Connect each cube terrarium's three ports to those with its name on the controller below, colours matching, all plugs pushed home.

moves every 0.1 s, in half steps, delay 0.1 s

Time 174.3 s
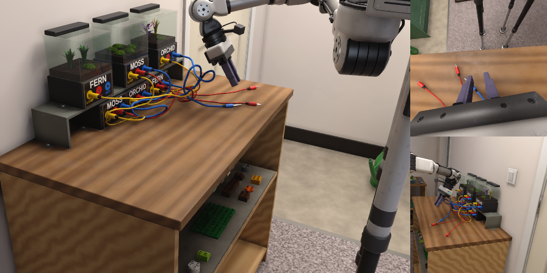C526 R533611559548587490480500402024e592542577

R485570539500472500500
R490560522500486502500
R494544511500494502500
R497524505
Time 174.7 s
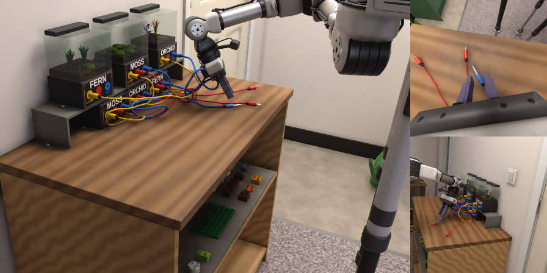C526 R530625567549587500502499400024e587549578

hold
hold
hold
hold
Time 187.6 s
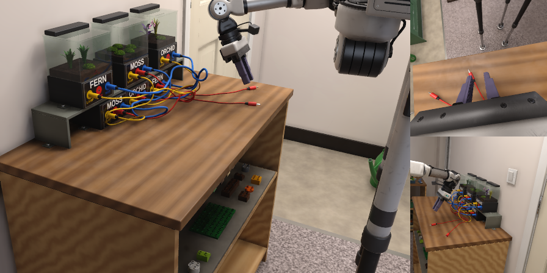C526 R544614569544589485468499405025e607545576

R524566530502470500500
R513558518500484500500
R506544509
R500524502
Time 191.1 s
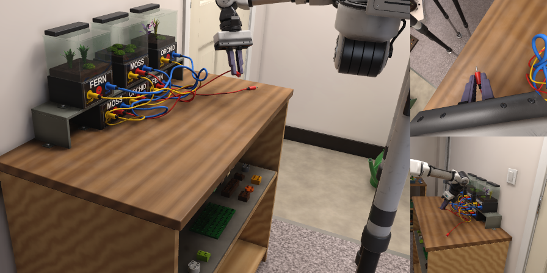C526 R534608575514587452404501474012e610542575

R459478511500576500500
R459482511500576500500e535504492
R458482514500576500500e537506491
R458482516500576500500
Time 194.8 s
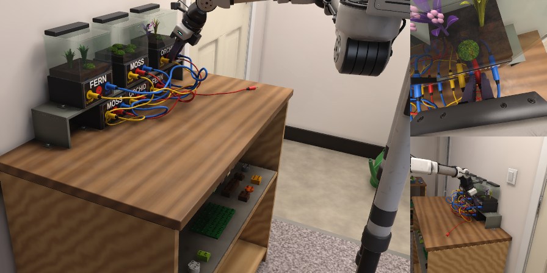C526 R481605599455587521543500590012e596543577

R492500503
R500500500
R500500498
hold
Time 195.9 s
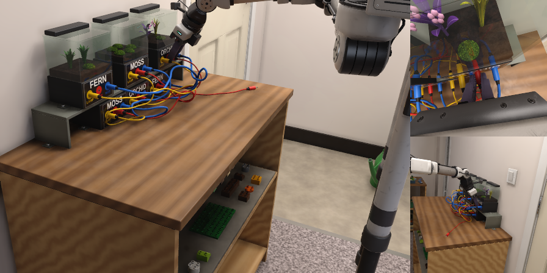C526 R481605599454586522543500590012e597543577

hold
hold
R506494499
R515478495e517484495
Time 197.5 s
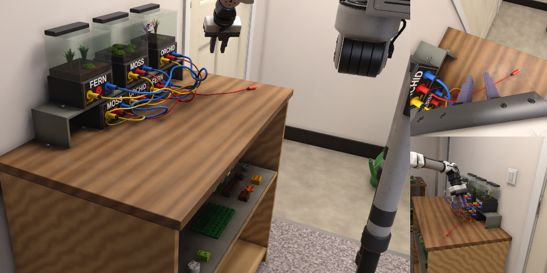C526 R520600607493587549599500513025e613535573

R567528513498572500500e488498502
R565530511500570500500e489504504
R562532507500570500500e485512507
R560536506498572500500e489518508
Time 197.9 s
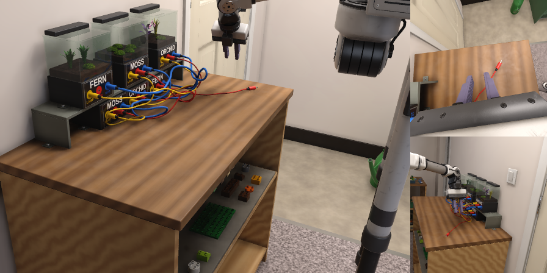C526 R533605610517587546593500465025e611536573

R558538506498572500500
R556544506500568500500e494526509
R552548505500558500500e495516505
R545552504500544500500e501516504
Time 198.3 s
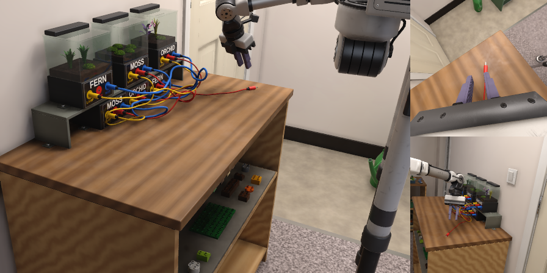C526 R545614611536588532566500425025e610540575

R533550502500528500500
R521544502500514500500
R509530503
hold
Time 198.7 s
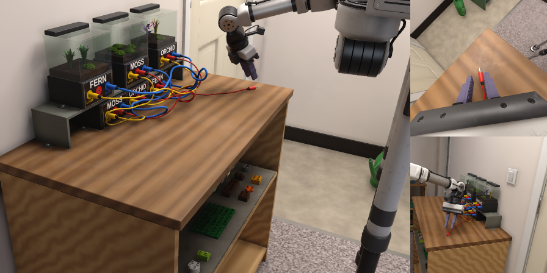C526 R551623612541588525552500414025e610544576

R500502500500500500500
hold
hold
R502514498502502500500
R501528496502502498500
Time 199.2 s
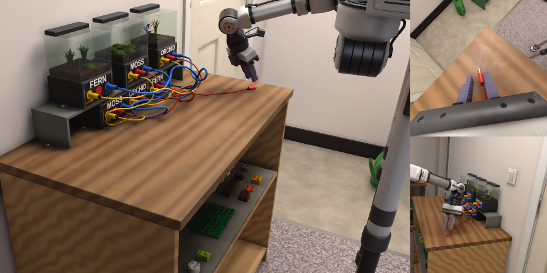C526 R551624612541588525552500414025e610545576

R501538496501502496500
R500534498
R502528498
R500518500500500502475
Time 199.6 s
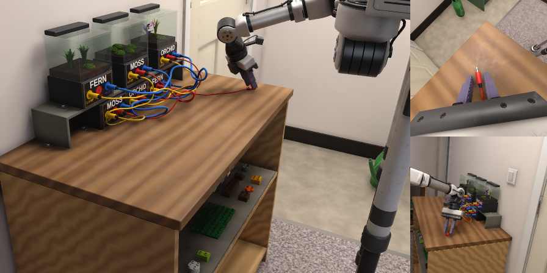C526 R552631611543587525550500414025e609549577

R500510500
R500504500500500500500
Re496490499
hold
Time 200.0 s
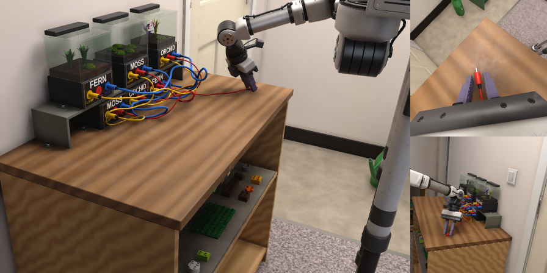C526 R552633611543587525550500414021e609551577

hold
R500496500
R500480500
R499456496
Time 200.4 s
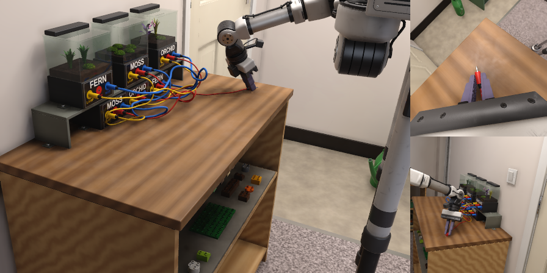C526 R552632611543587525550500414012e608549577

R499430480500496500500
R497416458500490500500
R496420432500482500500e523440480
R491434412500474500500
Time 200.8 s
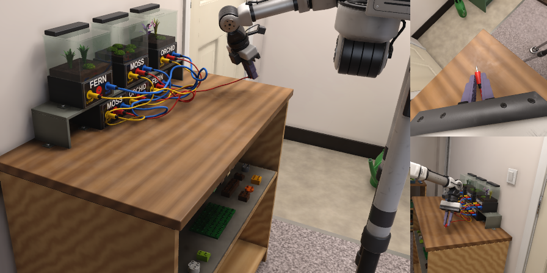C526 R551618606541587527554500416012e611543575

R483452403500464498500
R477466403500456498500
R471476406498452498500e500470490
R467482406498450500500e495474493
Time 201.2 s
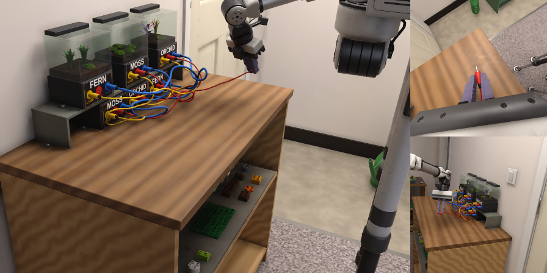C526 R548609587533586538574500433012e614534572

R459488408498450500500e482484499
R455492408500450500500e470490503
R452496411500450500500e462514513
R448496412500450500500e455532520
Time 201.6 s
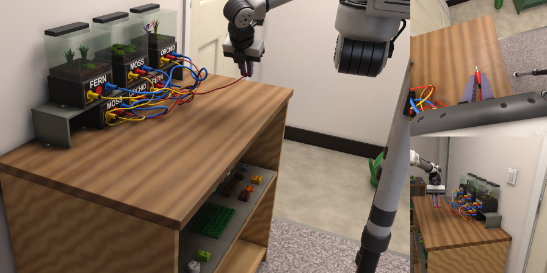C526 R540606568519586547593500463012e611530571

R442496413498450500500
R440496415498450500500
R436494416500450500500
R433494418500450500500e419494500
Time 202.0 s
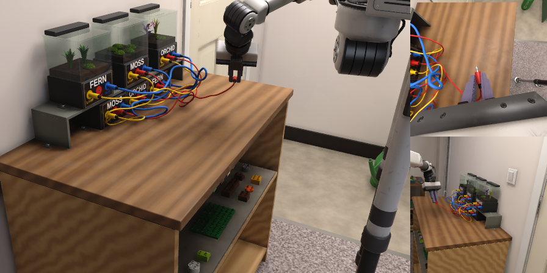C526 R529605551501587550600500497012e600534574

R427492421500450500500e418492496
R426490424498450500500e421496492
R422490426498450500500e425500491
R418488429498450500500e427500488
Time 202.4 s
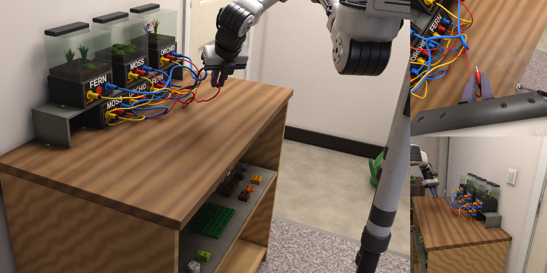C526 R515604534484587548595500531012e584533573

R417488431500448500500e430502486
R415486434500448500500e434504483
R410486439500450500500e440504484
R407484445498450500500e449506485
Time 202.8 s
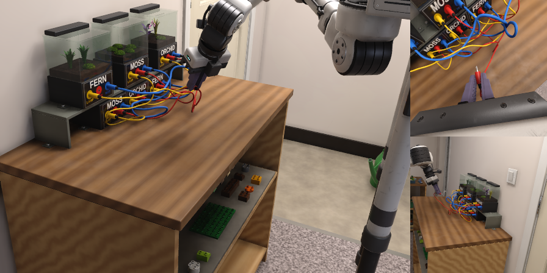C526 R499601520469586540578500562012e569533570

R404484448498452500500
R400484453500454500500
R393492460500460502500
R391502468500466502500e444520479
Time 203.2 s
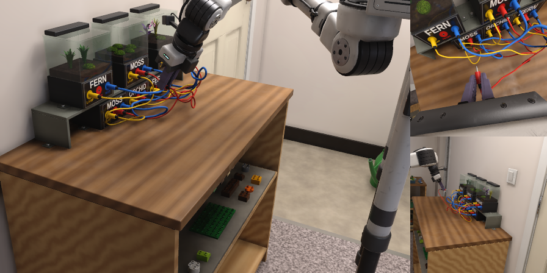C526 R479598510459587527554499584012e558535566

R402518487498476500500e450524480
R419530502500486500500e461526487
R441532512e475526494
R460526513500498502500e483518495
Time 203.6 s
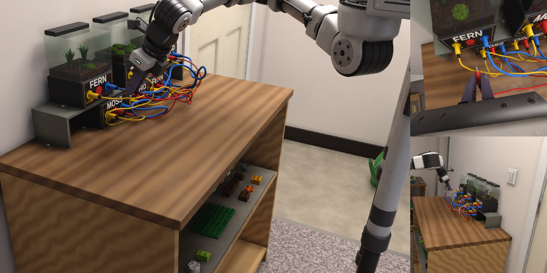C526 R461602507455587521541499591012e548540562

R475512510
R485506509
hold
hold
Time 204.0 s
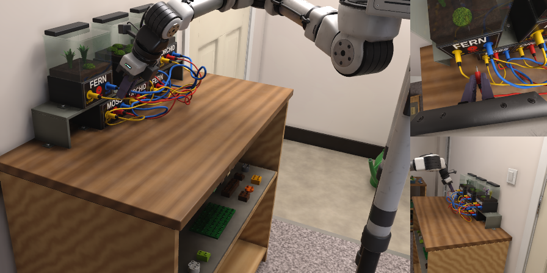C526 R456605509454586521541500591012e545542561

hold
R483500507
R466502512
R460502515500498500500
R466500514
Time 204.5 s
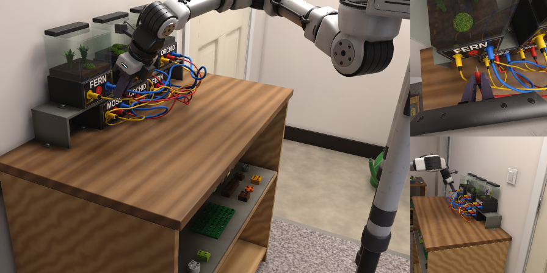C526 R453605511454586521541500591012e544543561

R474500513
R479500510e493500495
R483500507e495496495
R485498507
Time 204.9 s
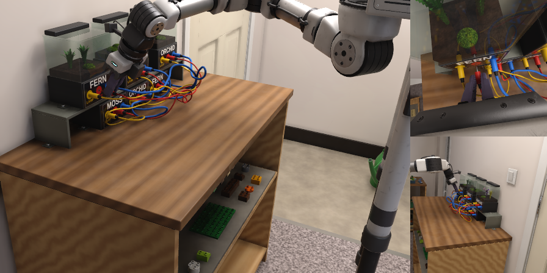C526 R447605513454586520540500592012e542545559

R485500507
R481500507
R477500510
R477500510
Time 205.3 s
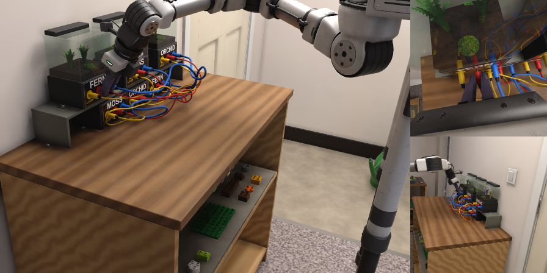C526 R444605514454587520540500592012e541545559

R479500510
R485500507
R492500503
R500500500
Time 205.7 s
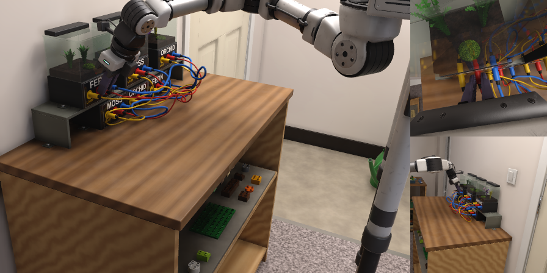C526 R443605515456587520540499592012e540545558

R502500498
hold
hold
hold
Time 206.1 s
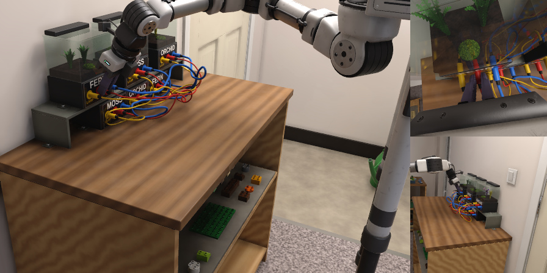C526 R443605515454586521540500592012e540546559

hold
R500500500500500500513
hold
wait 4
R504494497
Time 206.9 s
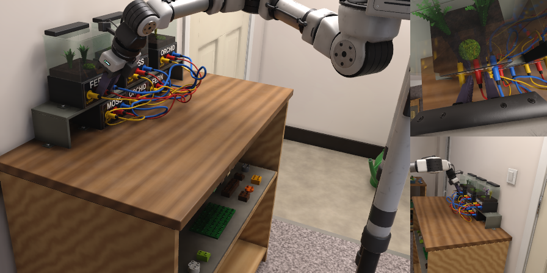C526 R443605515454586521540500592025e540546558

R509482494e506484501
R521466490500500500540e513472502
R536450486500500500540e521468506
R551440477500500500531e528462507
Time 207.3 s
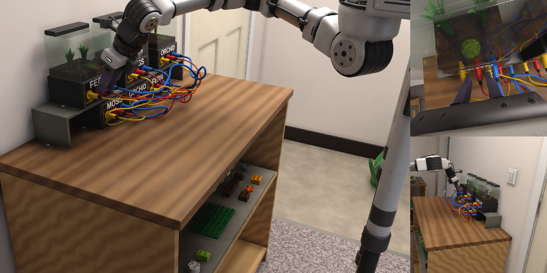C526 R445602514454586520540500592038e541543559

R564438470e532458507
R569442467e534458506
R573448465e528484511
R569456467e521506515
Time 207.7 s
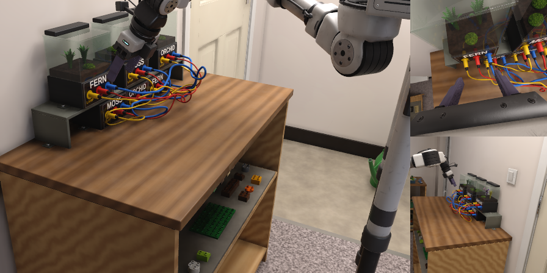C526 R457590509454586520540500592069e548535560

R560466473
R547476480
R532484484
R519492491
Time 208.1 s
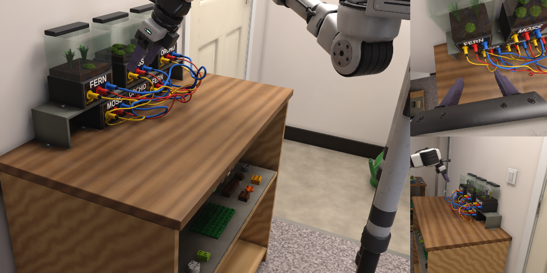C526 R469582503454586520540500592069e551535562

R508496497
hold
R500500500
hold
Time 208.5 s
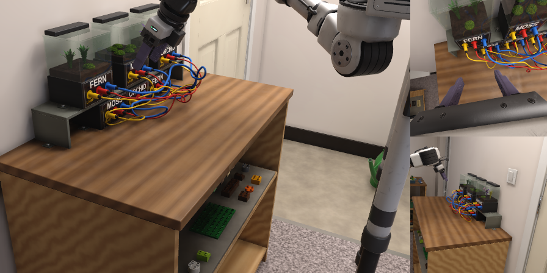C526 R472581502454586520540500592069e552534563

hold
hold
hold
hold
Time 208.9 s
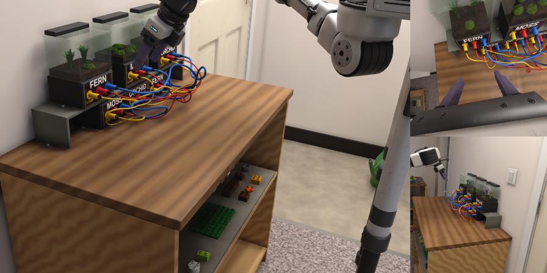C526 R472581502454586520540500592069e552534563

hold
hold
hold
hold
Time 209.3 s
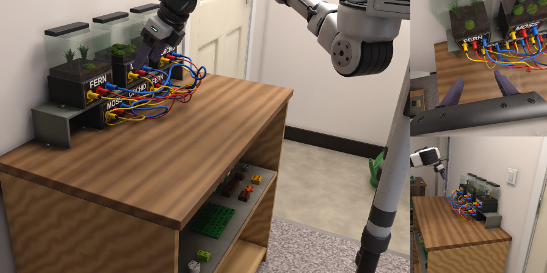C526 R472581502454586520540500592069e552534563

done
